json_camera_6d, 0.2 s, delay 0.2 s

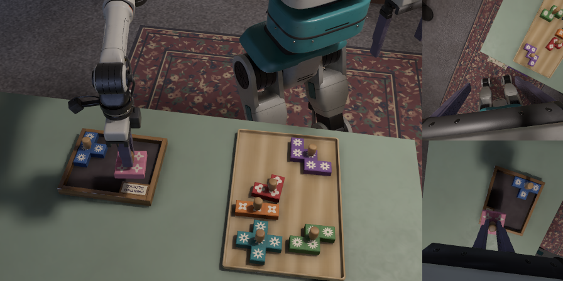R -198 40 1211, 1 63 78, 0 -78 63, 21. L 461 -242 1253, 0 63 77, -90 34 -28, 128. Base. Camera 1098, 0 -63 -77
{"right": {"position": [-0.198, 0.040, 1.211], "rotation": [-1.000, 0.003, 0.004, 0.000, -0.775, 0.631], "gripper": 0.021}, "left": {"position": [0.461, -0.242, 1.253], "rotation": [0.441, 0.695, -0.567, -0.897, 0.340, -0.281], "gripper": 0.128}, "base": [0.000, 0.000, 0.000]}

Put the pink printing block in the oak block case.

{"right": {"position": [-0.296, 0.027, 1.218], "rotation": [-0.994, -0.085, 0.071, 0.110, -0.770, 0.628], "gripper": 0.000}, "left": {"position": [0.461, -0.242, 1.253], "rotation": [0.441, 0.695, -0.567, -0.897, 0.341, -0.280], "gripper": 0.128}, "base": [0.000, 0.000, 0.000]}
